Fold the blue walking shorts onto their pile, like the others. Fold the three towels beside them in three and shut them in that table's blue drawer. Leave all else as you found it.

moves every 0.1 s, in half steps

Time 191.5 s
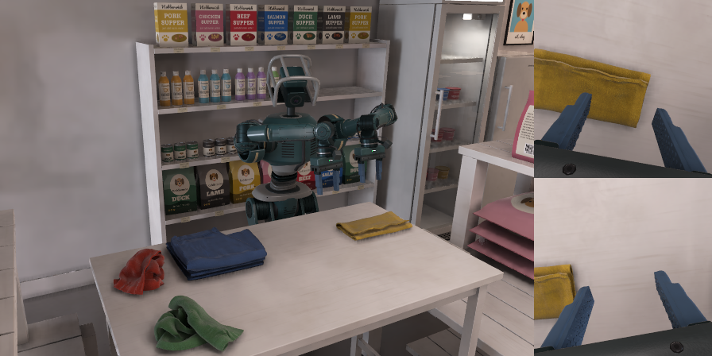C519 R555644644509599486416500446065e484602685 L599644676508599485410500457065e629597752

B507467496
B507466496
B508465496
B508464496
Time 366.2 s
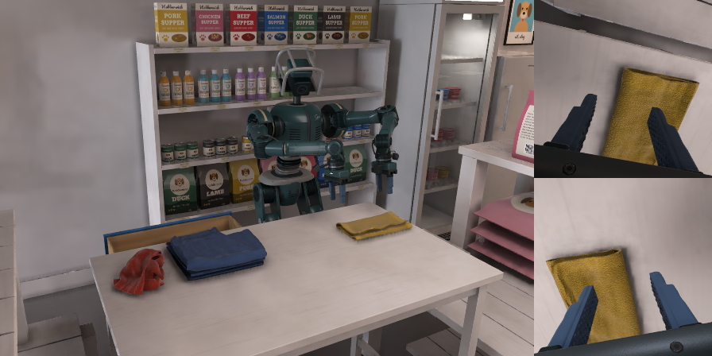C519 R575674699508599485456517588056e499628732 L628674726508599485544483412055e646608805

hold
hold
hold
R503508495 L503510495
R509518491 L507518490
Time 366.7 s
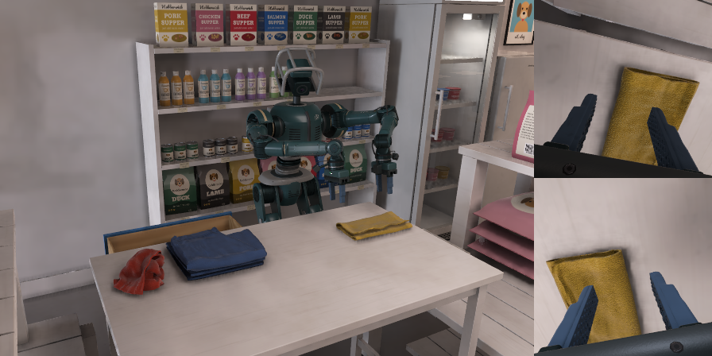C519 R575674699508599485456517588056e499628732 L628675726508599485544483412055e645608805

R513530485 L510530485
R518536481502500501500 L514534483502500501500
R517538480 L516538482
R518538481 L516536482
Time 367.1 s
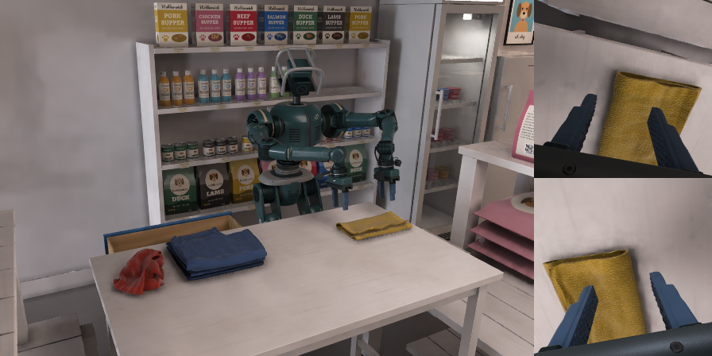C519 R578681695507599486456516588056e505631733 L631681722507599486545484412055e644613802

R514532483 L512532484500502500500
R511524488 L508522489
R506512495 L505512493
hold
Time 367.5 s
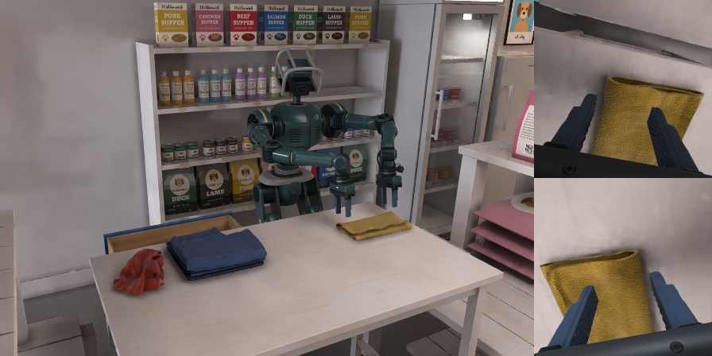C519 R580687693507599486456516588056e508633734 L633686720507599486544484412055e642617800

L500500500
hold
L500502500
R498504499 L500506500
R500510497 L498510499
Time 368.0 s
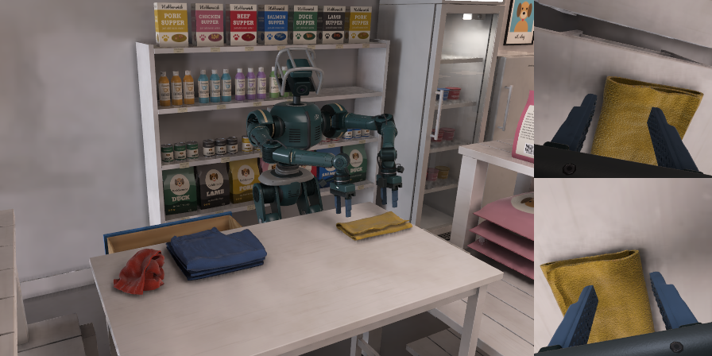C519 R580687693507599486456516588056e508633734 L632687720507599486544484412055e642617800

R500518497502500501500 L500516497502500501500
R500522497 L500522497
R497526498 L500526497
R497528498 L500526497
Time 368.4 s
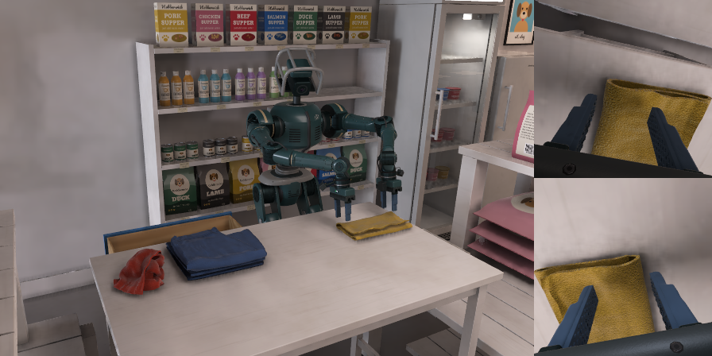C519 R580691692507599486456515588056e509635734 L632691719506599486544485412055e641620799

R498528496 L498528496
R499526494502500501500 L498526496503500500500
R498526496 L500526497
R497524498 L500524497
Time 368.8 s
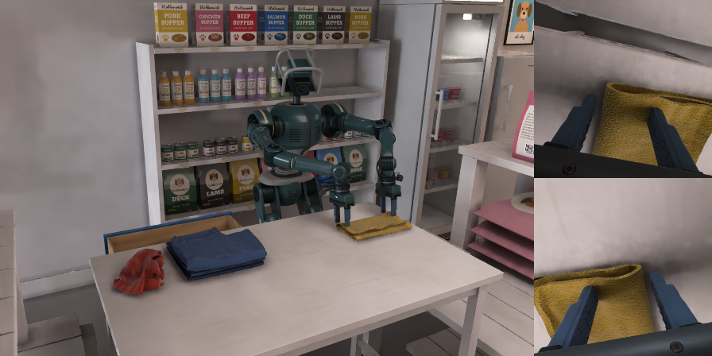C519 R579697691506599487456514589056e510638735 L632697718507599488544486411055e639624797

R498520499 L500520497
R500512497 L498514499
R500508497
hold
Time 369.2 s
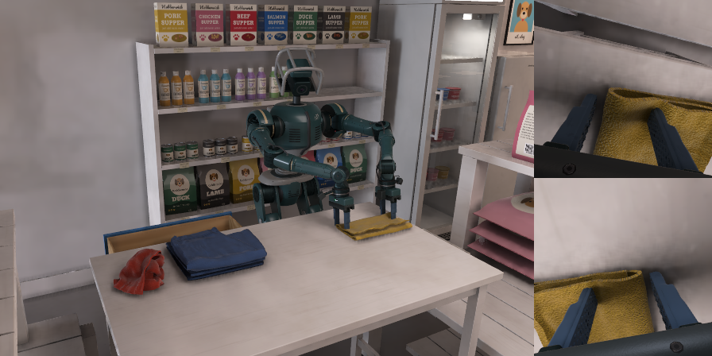C519 R579699691506599487456514588056e510639735 L632699718507599487544486411055e638625796

hold
hold
R500504500502500501494 L501504498502500501496
R501504498502500501490 L501506498502500501491
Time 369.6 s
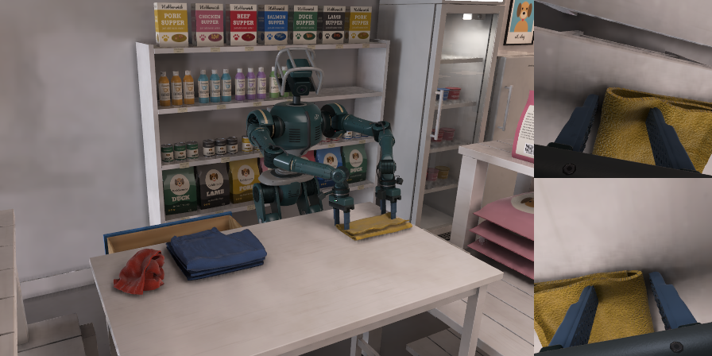C519 R579700691506599487456514588051e510639735 L632700718507599487544486412048e638625796

R502506497 L500508497
R501506498500500500495 L498508499500500500495
hold
R500508500 L500506500502500501500
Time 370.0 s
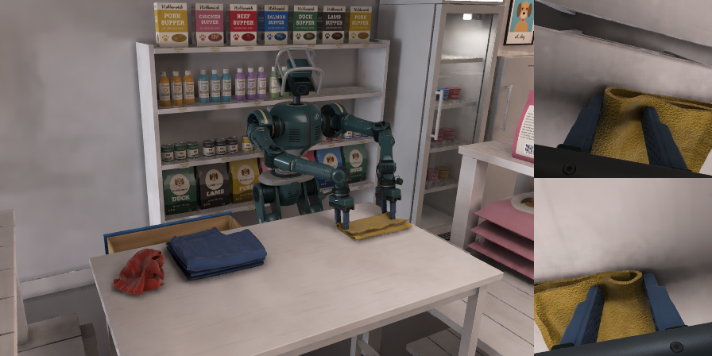C519 R579700690507599487456515588042e511639735 L632700717507599486544485412042e638626796

hold
R501506498502500501495 L500508500502500501496
hold
hold
hold
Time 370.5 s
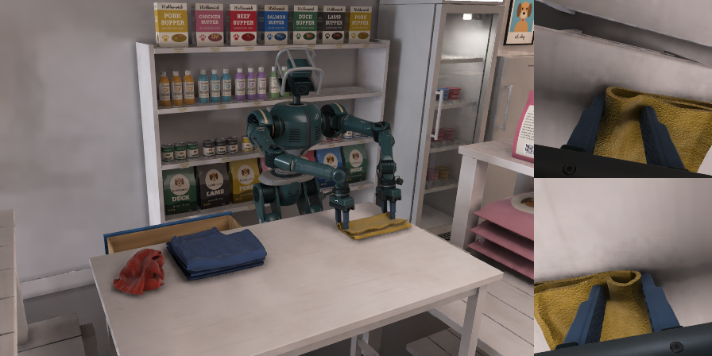C519 R580700690507599487456515588037e511639735 L632700717507599486545485412038e638626796

R500508500502500501496 L500508500503500502495
R501508498
R501508498502500501494 L500508500502500501495
hold
